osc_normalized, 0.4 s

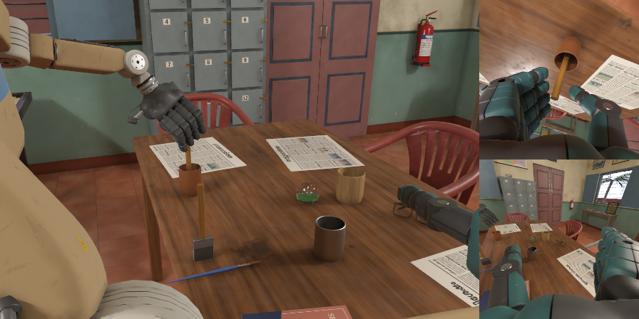R 689 -199 353, 52 85 -7, 85 -52 5, 156, tips 0 -96 181, 43 93 184, 14 93 184, -14 93 184, -43 93 184. L 470 685 196, 53 -3 -85, -33 91 -24, 40, tips 0 34 180, 43 -31 183, 14 -31 183, -14 -31 183, -43 -31 183. Camera 231 -554 601, 30 88 -36, 95 -32 -1

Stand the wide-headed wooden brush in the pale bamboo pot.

[0.002, 0.003, -0.001, 0.000, 0.000, 0.000, -1.00, 0.000, 0.000, 0.000, 0.000, 0.000, 0.000, 0.000, 0.000, 0.000, 0.000, 0.000, 0.000, 0.000, 0.000, 0.000, -0.031, 0.003, 0.071, 0.000, 0.000, 0.000, 0.49, 0.000, 0.000, 0.000, 0.000, 0.000, 0.000, 0.000, 0.000, 0.000, 0.000, 0.000, 0.000, 0.000, 0.000, 0.000]
